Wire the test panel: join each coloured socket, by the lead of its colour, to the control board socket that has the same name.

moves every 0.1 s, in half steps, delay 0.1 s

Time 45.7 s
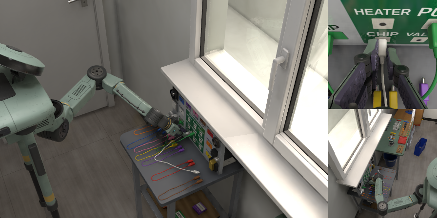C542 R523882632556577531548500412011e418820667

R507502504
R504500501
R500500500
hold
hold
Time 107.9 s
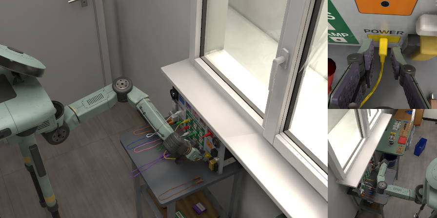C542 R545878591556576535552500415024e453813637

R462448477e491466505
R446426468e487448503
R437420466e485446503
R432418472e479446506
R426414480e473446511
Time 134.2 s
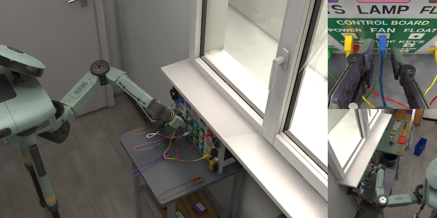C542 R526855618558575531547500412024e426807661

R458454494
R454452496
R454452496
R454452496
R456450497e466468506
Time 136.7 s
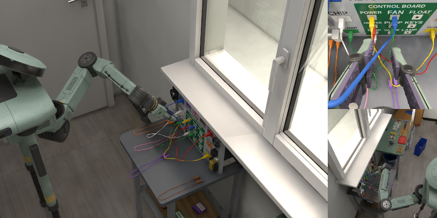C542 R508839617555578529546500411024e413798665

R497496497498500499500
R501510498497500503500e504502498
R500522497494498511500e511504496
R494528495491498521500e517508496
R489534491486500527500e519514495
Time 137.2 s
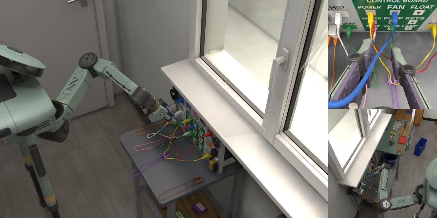C542 R508842616551582527547500412024e414799665

R485532490485500531500
R480528489483500533500
R477526487482500534500
R479526485483500533500
R479526488483498533500
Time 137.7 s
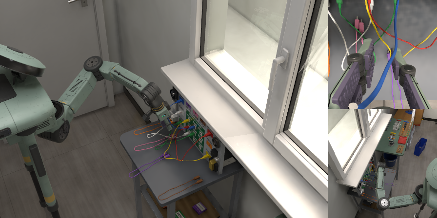C542 R503850613525596513547500412024e419803664

R479526488483498533500
R480524489483498530500e519516492
R486516491488500521500
hold
hold
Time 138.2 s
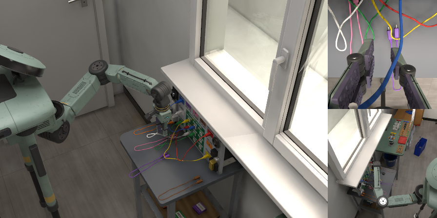C542 R499855611502600500548499412024e425808662

R500500500
hold
hold
R503500500
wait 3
R488508493499500504500
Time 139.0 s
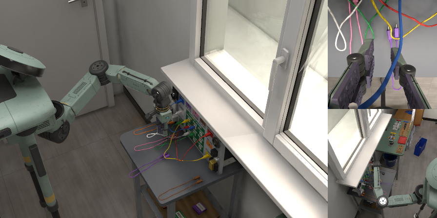C542 R499855610502600500548500412024e425808662

R477514487498500506500
R470518483496500507500
R472518484496500507500
R472518484495500509500
R472518484495500509500
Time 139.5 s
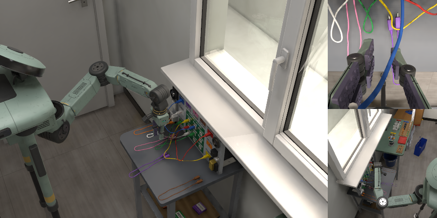C542 R494859607497600498548500412024e425810662

R470516483495500509500
R473516483496500507500e493504505
R473518483496500507500
R476516485496500507500
R483510489
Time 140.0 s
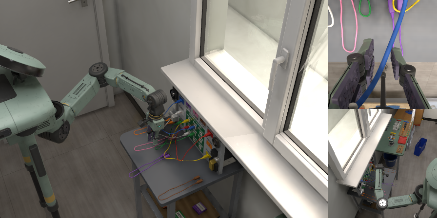C542 R487863603490599495548500412024e424813663

R493504496497500503500
hold
hold
R490500497
R477502494
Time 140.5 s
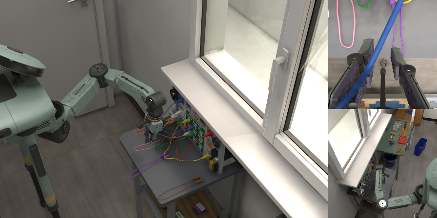C542 R485864602488599493548500412024e423814664

R471502491
R471502491
R471504491
R474504494
R483502496
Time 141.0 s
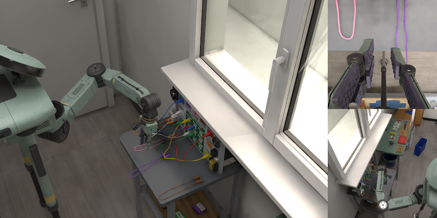C542 R478865600488599493548500412024e420815666

hold
hold
hold
hold
hold
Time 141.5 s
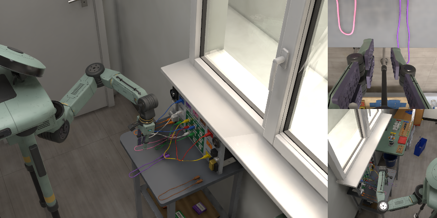C542 R476865599488599493548500412024e419815666

hold
hold
hold
hold
hold
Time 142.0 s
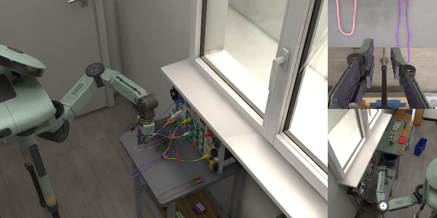C542 R476865599487599493548500412024e419815666

hold
R526482509506500489500
R554462516511500478500e509466489
R573448521515500469500e509452486
R579444524518500466500e511454483
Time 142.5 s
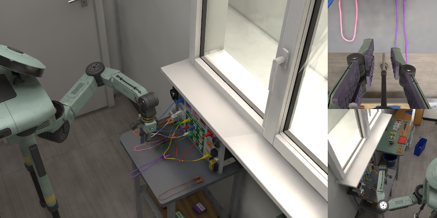C542 R481862601494600497548500412024e420812665

R582442523518500466500e511458483
R583442522518500466500e511460483
R583444525518500466500e508462484
R586448527519502464500
R588470531519502464500
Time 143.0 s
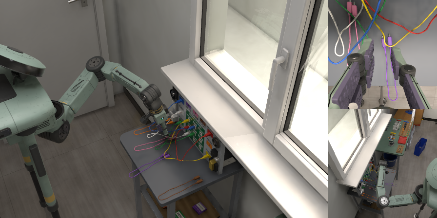C542 R502847607524596513548500412024e423801661

R590494533519500464500
R580530532518500466500e508514499
R567554529515500469500e506526505
R548556524511500478500e505528507
R531542515505500488500e503522505
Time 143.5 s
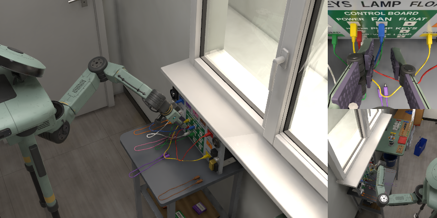C542 R523848615550582527547500412024e426802660

R515526507
hold
R499502502
hold
hold
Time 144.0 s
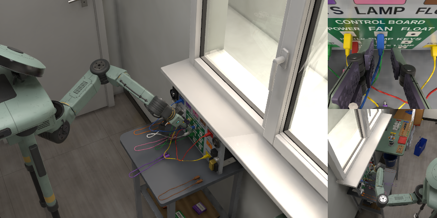C542 R527854617554579529547500412024e426805660

hold
R506510502
R512518505
R515522507
R514520509
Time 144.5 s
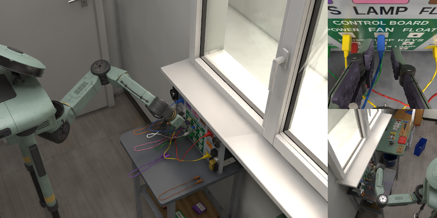C542 R528857618554579529547500412024e427806660

R508512506501500498500
hold
hold
hold
R500500500500500500476
hold
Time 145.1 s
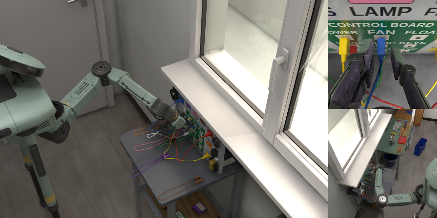C542 R530859619555579529547500412024e428808660

hold
hold
hold
hold
hold
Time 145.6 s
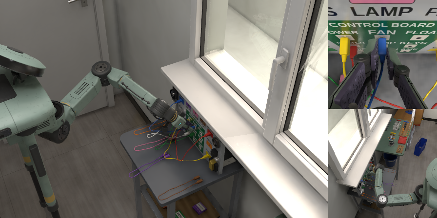C542 R530859619554579529547500412012e428808660

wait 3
R503500500
R504500501
R509500502
R512502505
R516502506
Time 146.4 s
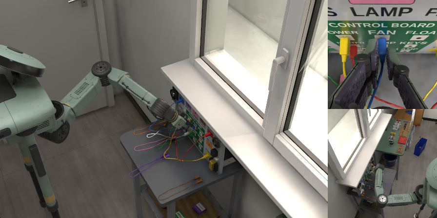C542 R530859619554579529548500412011e428808660

R518504507
hold
hold
R512502505
R507502504
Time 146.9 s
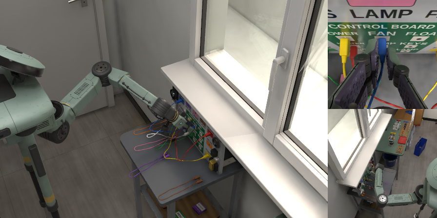C542 R530859620553579529548501412011e428808660

R504502501
R501500498
R500500497
hold
hold
R501500498500502500513
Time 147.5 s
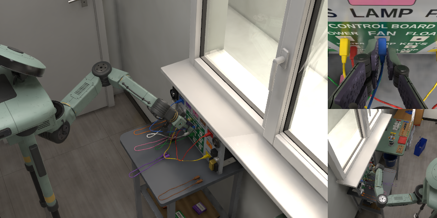C542 R530859620554579530548500412011e428809660

hold
hold
hold
hold
hold
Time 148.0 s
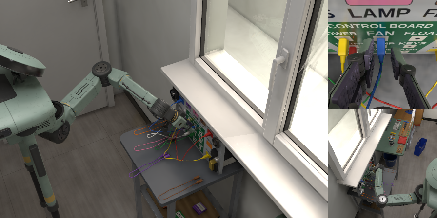C542 R530859619555579529547500412024e428809660

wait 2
R482474490499500502488e492480501
R461448481497500503500e483464502
R445426473494500511500e480454499
R436422473491502521500e481456498
R428422477488502524500e477458499
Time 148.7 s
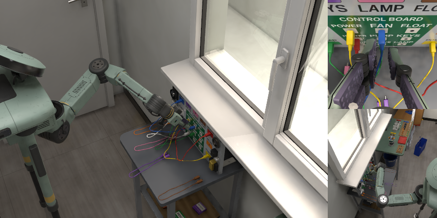C542 R523850616552581528547500412013e425803660

R419426488487502525500e469464506
R408444505487502525500e456478516
R403462523488502527500e444490524
R399486541488502527500e434508533
R404506553488502527500e431520536
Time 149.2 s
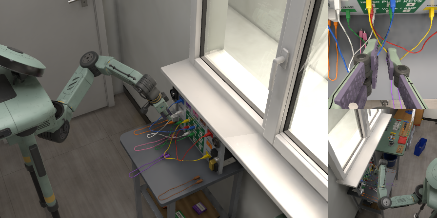C542 R502834615534592517545500411012e415796663

R412526562487502525500e429530535
R419536570488502527500
R422542573488502527500e426522524
R424542570488502527500e425504516
R431540565490500525500e433504512
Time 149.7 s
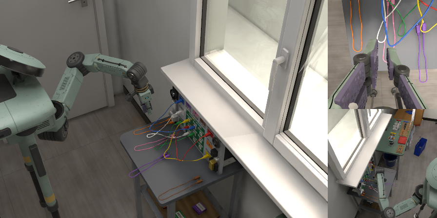C542 R480840630514599507543500410012e396802671

R443532554491500521500e450514510
R467520530
R487506513499500504500
hold
hold
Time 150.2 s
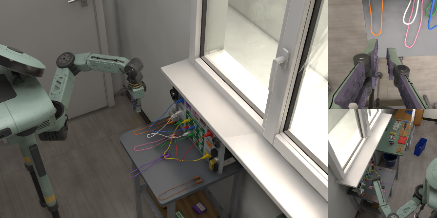C542 R468846641501600500543500410012e385804673

hold
hold
R506536502
R512572505500502500500
R515594507
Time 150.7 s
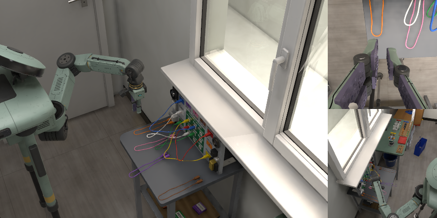C542 R468851641500600500543500410012e386805674

R515594507500502500500e508544506
R515596507500502500500e506540505
R515598507
R514590509
R512586507501502498500
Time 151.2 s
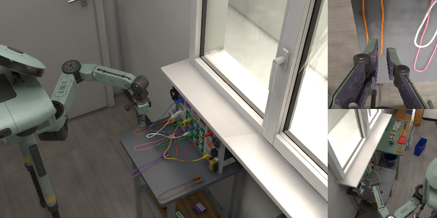C542 R472875643500600500541500409012e388817675

R512570505
R509552502e508522499
R504530501
hold
hold
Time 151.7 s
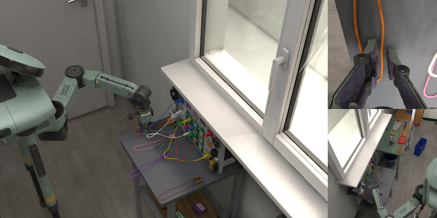C542 R474889644500600500540500408012e390825676

R499504502500500500494
R499504502500500500494
R500504500500500500494
R500504500500500500495
R500502500500500500495
hold
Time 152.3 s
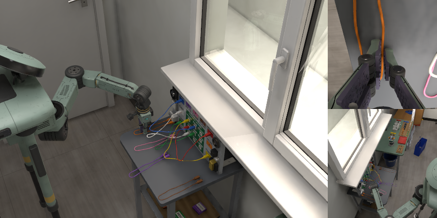C542 R474889644500600500540500408003e390826676

hold
hold
hold
hold
R489500494
R477496484
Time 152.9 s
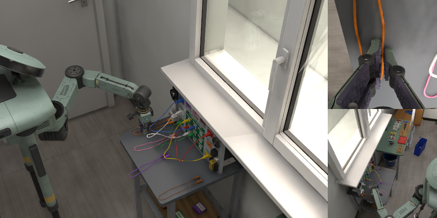C542 R474889644500600500540500408003e390826676

R457496470
R447496461
R439498458e461498504
R439500458e462496502
R444500461e469496500
